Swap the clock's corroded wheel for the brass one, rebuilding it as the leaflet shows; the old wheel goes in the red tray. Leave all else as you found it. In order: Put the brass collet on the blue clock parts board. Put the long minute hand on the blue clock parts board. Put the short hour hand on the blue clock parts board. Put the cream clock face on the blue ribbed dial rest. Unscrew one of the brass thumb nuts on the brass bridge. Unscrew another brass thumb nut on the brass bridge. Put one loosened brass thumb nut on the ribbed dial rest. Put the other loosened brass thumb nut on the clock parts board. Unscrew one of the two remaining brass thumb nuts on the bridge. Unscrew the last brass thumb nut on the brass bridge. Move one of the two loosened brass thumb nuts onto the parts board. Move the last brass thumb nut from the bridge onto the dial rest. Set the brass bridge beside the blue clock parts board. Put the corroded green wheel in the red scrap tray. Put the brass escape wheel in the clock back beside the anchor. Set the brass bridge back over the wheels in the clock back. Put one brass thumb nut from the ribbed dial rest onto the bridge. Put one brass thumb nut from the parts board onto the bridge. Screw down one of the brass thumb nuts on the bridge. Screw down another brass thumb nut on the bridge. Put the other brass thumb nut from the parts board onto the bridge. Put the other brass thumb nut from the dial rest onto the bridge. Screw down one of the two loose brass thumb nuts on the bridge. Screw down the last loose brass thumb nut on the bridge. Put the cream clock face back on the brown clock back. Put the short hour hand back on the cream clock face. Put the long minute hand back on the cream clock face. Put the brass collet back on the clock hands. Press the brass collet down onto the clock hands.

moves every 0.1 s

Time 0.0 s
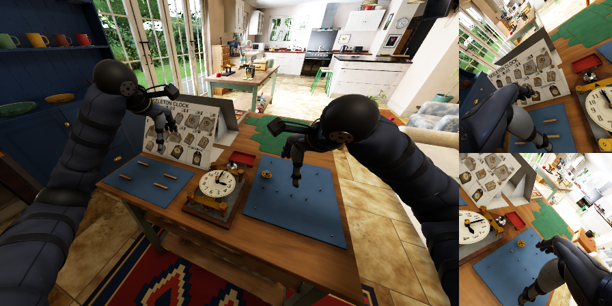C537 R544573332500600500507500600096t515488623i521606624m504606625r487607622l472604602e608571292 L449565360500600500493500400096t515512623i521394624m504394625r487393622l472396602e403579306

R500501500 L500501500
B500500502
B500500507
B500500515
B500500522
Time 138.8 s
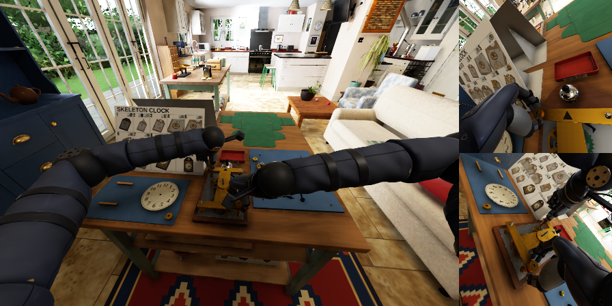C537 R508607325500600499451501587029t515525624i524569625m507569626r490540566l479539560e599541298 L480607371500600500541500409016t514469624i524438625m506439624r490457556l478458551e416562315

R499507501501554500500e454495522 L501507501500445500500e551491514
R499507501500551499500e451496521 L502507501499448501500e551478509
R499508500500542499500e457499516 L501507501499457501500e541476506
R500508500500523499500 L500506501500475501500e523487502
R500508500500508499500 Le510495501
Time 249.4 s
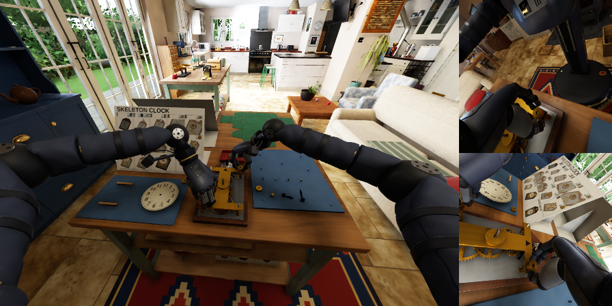C537 R512606368501600501421500562016t514531624i523563625m506561625r491540560l479540554e593561304 L477607328499600500422499562028t515475624i524431626m506431626r490460563l478461557e395552304

R499507499500543501500r500501497l500500498 L499507500500458499500r500500502l500500502e472494476
R499507500500545500500l500501498 L500507499500456500500r500500502e475490476
R498507500500544500500m500494497r499501498 L500507499500457500500e480484478
R498506500500540500500 L500506499501461499500e486480481
R499507500500537500500 L500507500501465499500e492480486
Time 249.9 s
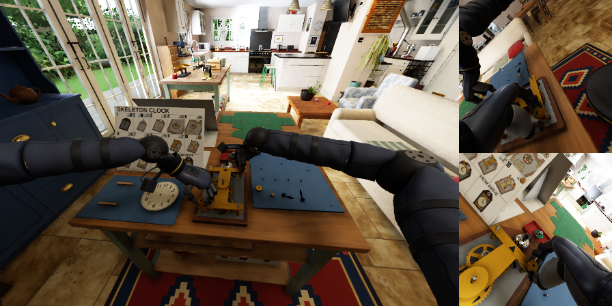C537 R512606368500600500480500598015t513531624i524563625m506561624r490541557l479541552e587556306 L477607328499600499400499497028t515475624i524431626m506431626r490460566l478461559e384545292

R499507501500536500500r500501499l500501499 L500507499500466500500
R498506501500535499500 L499507499500466500500
R498506501500534499500 L500507499500467500500e500501499
R499507501500534499500 L500508500500467500500e499517504
R499507501499536500500 L500508501500464500500e502525510
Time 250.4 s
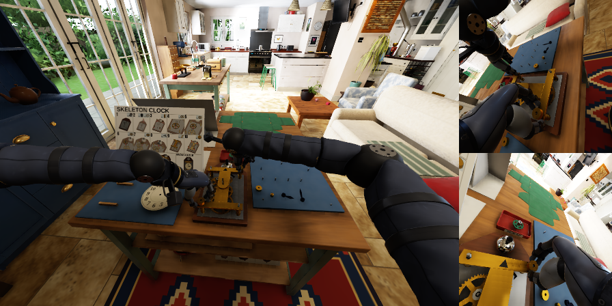C537 R511606368500600501542499591015t513531624i524562625m506561624r490542556l478542551e573556311 L477606327499600499420499440028t515475624i524431626m506431626r490460566l478461559e383542290

R499507501499543500500 L500507501500458500500e510530518
R499507501499549500500e449499504 L500507501500452501500e524523528
R499507501500550499500t506517495r500501500e447494501 L500507502501450501500e533507533
R499506501500547499500e449498498 L501507501501454500500e540498532
R499506501500532500500e466503497 L501507500501469501500
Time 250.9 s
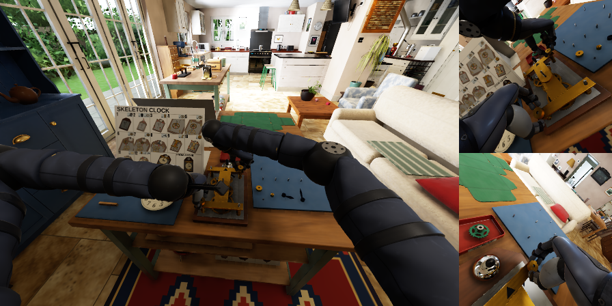C537 R511606368500600501597499524016t512531624i524562625m506562624r490543556l478542551e549556312 L477606327501600500497500400028t515475624i524431626m506431626r490460566l478461559e395550303

R500507501499514500500e484503498 L500508501500487501500
Rt508517494m500493497e495501499
hold
Rt506514496i498492498m500494498 Lt500498501i500503500m500503500
Rt502506499i499496499m500497499 L501508500t500496501i500505500m500506500
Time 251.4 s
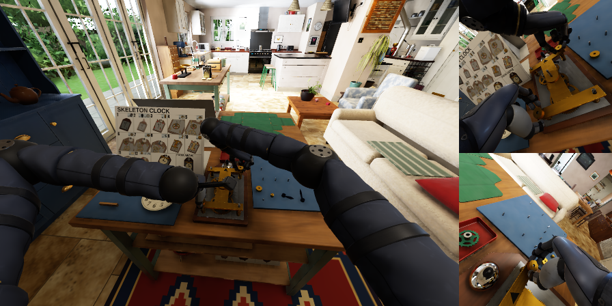C537 R511607368500600501599499512016t513532624i524563625m506562624r490543556l478542551e546557312 L477607328500600500508500400027t515474624i524432626m506432626r490460566l478461559e398550306

Rt499499500i501500500m500501500 L501507500500501500500t500495500i500505500
R500507501499497500500t500498500i501502500m500502500 L500507501500503500500t500494500i500506500m500505500
R500507500499494500500t500497500i500503500m500503500 L499507501500505500500t500496498i500501499m500502498
R500507499499486500500t501497500i500504500m500504500 L500508500500513500500t501490496i499503498m500504497r500500498l501500498
R500507499500476500500i500502500 L500508499500524500500t501482494i499506497m500507496r500500497
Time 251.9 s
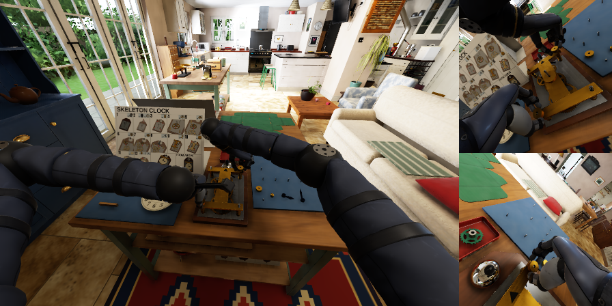C537 R511607368500600501597499523023t512528624i524566625m505566625r490543556l478542551e549557312 L477607327500600500498500400018t516470624i524437625m506437625r490460565l478461559e396550304

R500507499500465500500t501498500i500501500r500499501l500499501e535489501 L499507500499535500500t501482494i499507498r500500497l501499497
R500507499499456500500t501498500i499501500r500500503l501497503 L499507500499544500500t500483495r500500497e467498470
R501507499499454500500t502498500m501501500r500499504l501497504 L500507500500547499500r500500497l500500498e471495471
R501507499499457500500i500501500r500497504l500499505 L500507500500543499500r500500497l500500498e483487479
R501507500500461500500i500501500r500498505l500500503 L500507501500539499500r500500497l500500498e491486487
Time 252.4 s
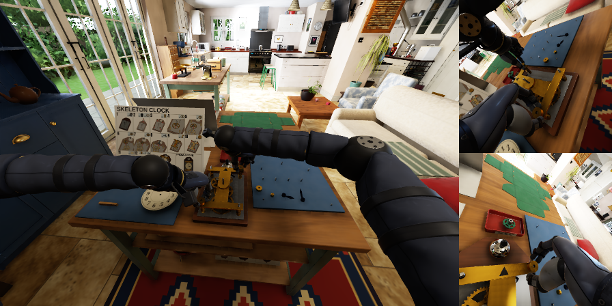C537 R511606368501600500556499583028t514525624i524568625m506568625r490541560l479539555e569551311 L477606327499600499431499428016t516468624i524437625m506437625r490460560l479460555e383548291

R501507500500463500500r500499505l500500502 L500507501500537499500e495492493
R500508500500464501500l500500502 L500506501500537499500t499484495r500499497l500499498e499502499
R500507500500464501500 L500507501500537499500
R501507501499463500500r500500501l501500502 L500507501500537500500
R501507501499461500500e524502491 L500507501499539500500r500499499l500499499
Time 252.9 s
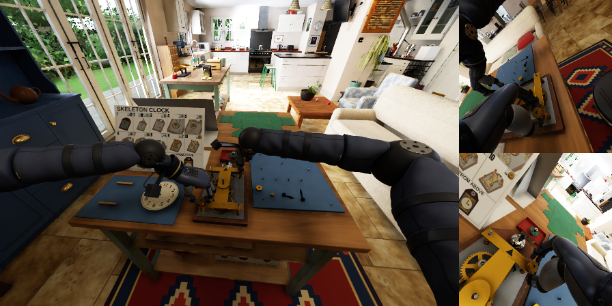C537 R511606368501600500490500600029t515525624i524569625m506568625r490540565l478539558e586552306 L477606328499600500401499487016t516468624i524437625m506437625r490459557l478459552e383549292

R501508501499459501500e522502491 L501507501499541500500
R501507501500458501500e517506493 L501507501499542500500
R501508500500460501500e510509496 L501507500500541500500r499499499
R501508501500461501500e503515499 L501507500499540500500e513505513
R501507501499461500500 L501507500499540500500
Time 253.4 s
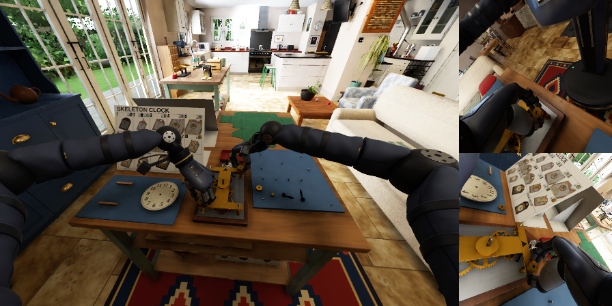C537 R512606368501600500425500566029t515525624i524569625m506568625r490540566l479539559e593556304 L477606328500600500418500557016t516468624i524437625m506437625r490457556l478458551e393553302

R500507501500459500500e487527506 L501507500499541501500
R500507500500458500500e477532509 L501507500499542501500
R500509500500457500500e468524511 L501507500500543500500
R500508500500455500500 L501507500500545500500
R500507499500460500500 L501507499500540501500
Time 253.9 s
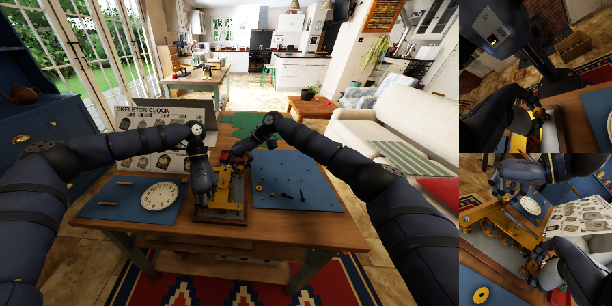C537 R512606368500600500400500503029t515525624i524569625m506568625r490540566l479539559e579567308 L477607328500600500473500596016t516468624i524437625m506436625r489457556l478458551e410555312

R500507499500476500500 L501507499500523501500
L501507499500508501500
hold
hold
R500507500
Rt500501500i500499500 Lt498486495m500507498
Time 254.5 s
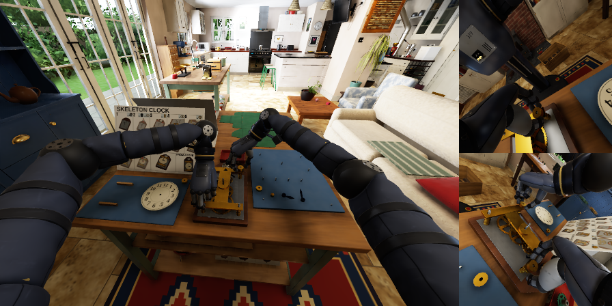C537 R512606368500600500403500474029t515525624i524569625m506568625r490540566l479539559e573567310 L477607328500600500502500600016t516468624i524437625m506436625r489457556l478458551e415555314

Rt500504500i500496500m500496500 Lt499494498i500503499m500503499
R500507500500501500500i500496500 L501507499500499500500t500501500i500499500m500499500
R500507500500503500500t500504500i500495500m500496500 L501507499500497500500t500501500i500498500m500498500
R500507500500505500500t500504500i500495500m500496500 L500507499500495501500t500502500i500497500m500497500
R500507499500513500500t500501500m500496500 L500507500500487501500t500503500i500496500m500496500e491497496
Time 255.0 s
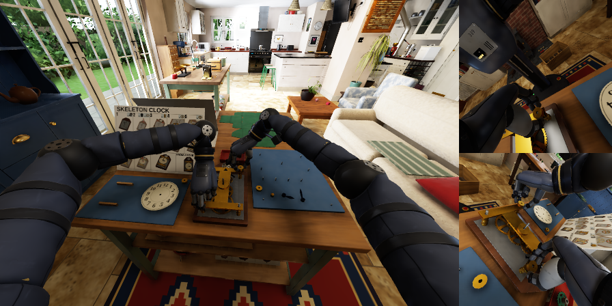C537 R512606368500600500402500478020t515528624i524563626m506563625r490540566l479539559e574567310 L477606328500600500498500600021t516471624i524435625m506434625r489457556l478458551e414555314

R501507499500523500500t501504499i500499499m500499500 L500507500500477500500i500498500m500498500e484496493
R501507499500533500500t502511496i499496498m500498498r500501498l500500498 L499507500500467500500t500502500i500499500r500500501l500500501
R500507500500541500500t503518494i498493497m499494497r500500497 L499507499501460500500t499502500i500499500r500500503l500502503
R499507499500545500500i498492497l501500497e531490489 L499507499501456500500m500499500r500501503l501503505e465500481
R499507499501544501500i499491498m500493498r500500497e523484491 L499507499500456500500r500502506l501501504e465497477
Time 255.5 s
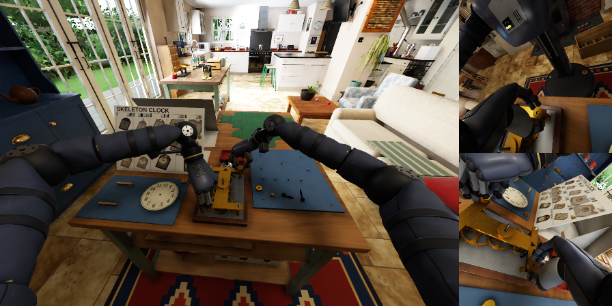C537 R512606368501600500408501539016t514531623i523563625m506562624r490540563l479539557e589566305 L477606328499600500441499581027t515474624i524432625m506432625r490458559l478460554e401555307

R499507499501543501500m500494498r500500497l501500498e514488495 L499507500500458499500l500500503e467496477
R499507499500543501500r500500497l500500498e504492499 L500507500501459499500r500500504l500500503e472495478
R499507499500543500500r500500497l500500498 L500507500501458500500r500500502e474493477
R499507500500544500500 L499507499500456500500r500500502e477489477
R498507500500543500500r499501497l500501498 L499507499500458499500l501500501e482483479
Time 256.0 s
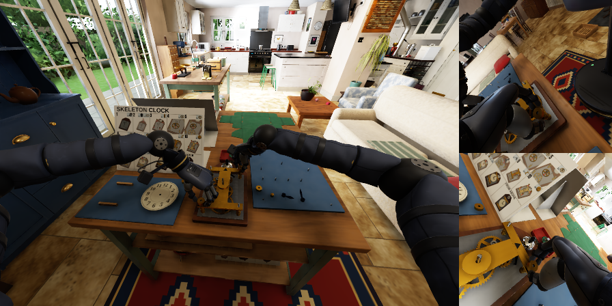C537 R512606368500600500463500593016t514531623i524562625m506562624r491540559l479539554e591560304 L477607328499600499401499515028t515475624i524432625m506431625r490459564l478461559e386551296

R498507500500540500500 L500506499501462499500r500500502
R499507500500537500500 L500507499501464500500
R499507500500536499500t505516495i498492497r500501499l500501499 L500507500500465500500i500499500
R498507500499536499500 L500507500500465500500e497494496
R498507501499537499500 L500508499500465500500e498509501
